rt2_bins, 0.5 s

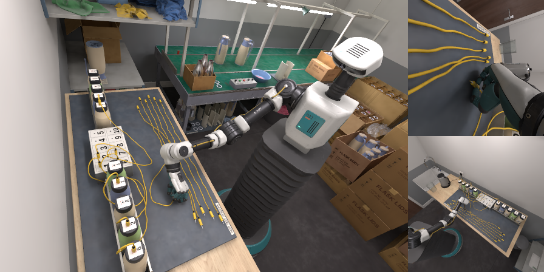R 622 -230 12, 50 11 -86, -20 98 1, 0, tips 18 37 104, 18 61 105, 7 44 65, -9 40 58, -21 40 53. Base. Camera 984 55 870, -62 -39 -68, -68 71 21

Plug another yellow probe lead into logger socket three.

0 131 128 136 127 130 100 255 128 128 129 128 128 129 128 129 127 127 129 128 128 129 127 128 128 128
